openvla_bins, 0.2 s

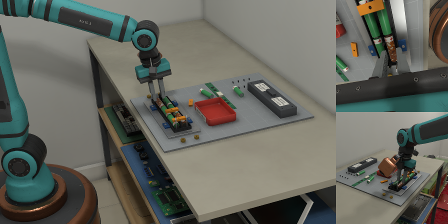R -33 -56 1924, 17 85 49, -93 30 -20, 20. Camera 898, -7 -88 -46

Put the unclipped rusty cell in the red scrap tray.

129 135 132 128 128 128 46
